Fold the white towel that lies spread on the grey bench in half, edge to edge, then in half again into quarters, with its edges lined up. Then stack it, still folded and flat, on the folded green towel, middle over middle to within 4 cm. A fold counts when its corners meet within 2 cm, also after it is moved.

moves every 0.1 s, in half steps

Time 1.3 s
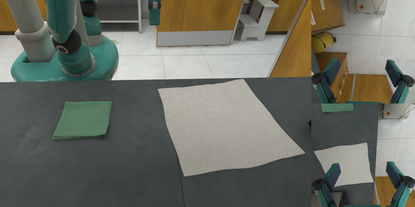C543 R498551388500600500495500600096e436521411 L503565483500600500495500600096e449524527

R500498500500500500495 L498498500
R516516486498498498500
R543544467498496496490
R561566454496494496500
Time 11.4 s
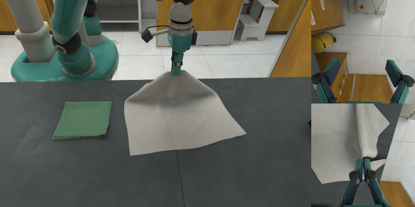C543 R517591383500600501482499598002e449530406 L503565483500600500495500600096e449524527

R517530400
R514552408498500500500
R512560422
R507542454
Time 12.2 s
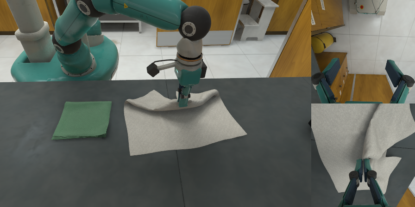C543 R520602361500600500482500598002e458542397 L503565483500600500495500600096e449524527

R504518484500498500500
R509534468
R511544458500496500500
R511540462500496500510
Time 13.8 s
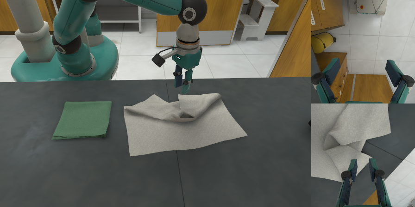C543 R521601380500600500444500583027e454534404 L503565483500600500495500600096e449524527

R495502552500484500500
hold
R500498500502500500500
hold
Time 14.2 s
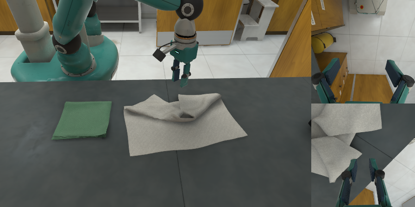C543 R521601387500600500438500579027e452531406 L503565483500600500495500600096e449524527

R500504500
R498536498500494500500
R496566494500488500500
R498558496500490500500
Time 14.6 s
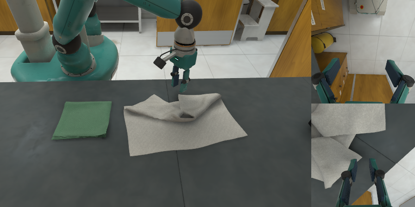C543 R520609387500600500435500576027e453533405 L503565483500600500495500600096e449524527

R498530498
R498510500
R498506500500500500490
R500504498
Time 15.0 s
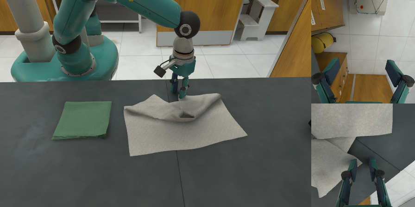C543 R520613386500600500434500575027e454534404 L503565483500600500495500600096e449524527

R500504498500500500482
R502504496
R502504494502500502490
R504504494
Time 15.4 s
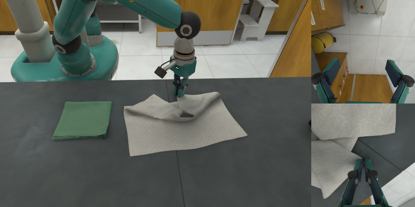C543 R521613385500600500434500575003e455535404 L503565483500600500495500600096e449524527

R504504494
R504502494500500500500
R504502492
hold
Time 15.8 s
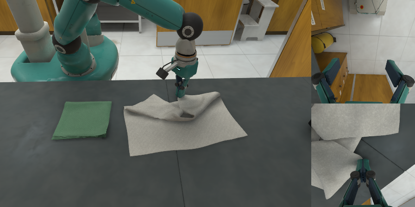C543 R522614384500600500434500575000e456536404 L503565483500600500495500600096e449524527

R502500498
R506484496
R510466490
R512456488
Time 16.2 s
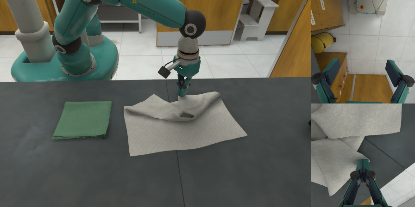C543 R524610383500600500434500575000e457536404 L503565483500600500495500600096e449524527

R514452486
R529436477498494498500
R547420463496488494500
R559424454492488486500
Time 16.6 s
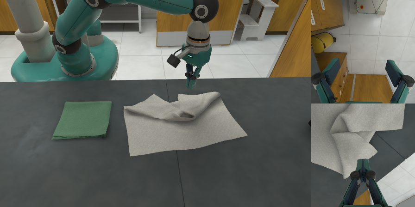C543 R530597378502600499431502572000e462540404 L503565483500600500495500600096e449524527

R565438448487488480500
R565456446483488474500
R563472448479488469500
R561484448477490469500
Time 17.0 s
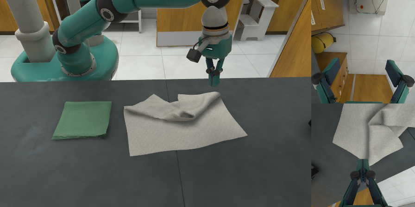C543 R544588367520597488427523564000e469548404 L503565483500600500495500600096e449524527

R561494446477492469500
R562516442477490471500
R558538440479488475500
R550562443482490484500
